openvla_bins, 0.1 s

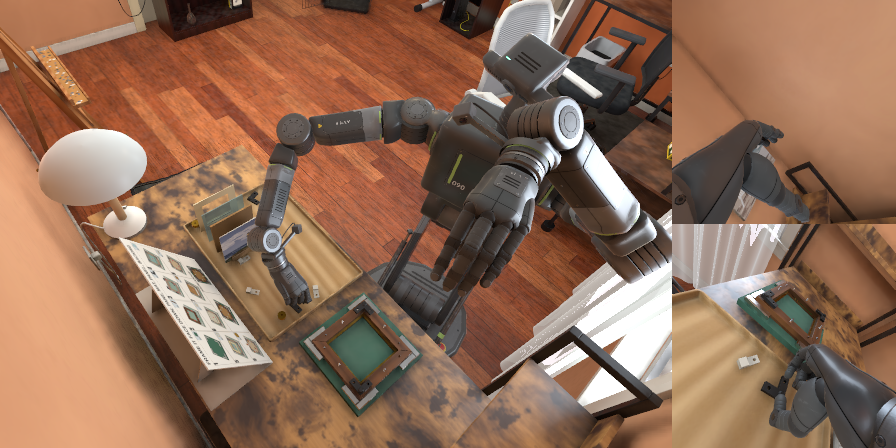R -120 211 1204, -8 59 80, 72 59 -36, 14, tips 18 26 107, 17 68 108, 7 43 74, -10 40 66, -21 39 60. L 147 48 520, -39 85 34, 40 -17 90, 96, tips 15 12 123, 21 -106 124, 4 -106 125, -13 -107 122, -28 -104 102. Base. Camera 1145, 8 -59 -81

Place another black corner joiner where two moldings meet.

128 128 128 128 128 128 39 128 128 128 128 128 128 128 128 128 128 128 128 128 128 128 128 128 128 128 128 128 255 128 128 128 128 128 128 128 128 128 128 128 128 128 128 128 128 128 128
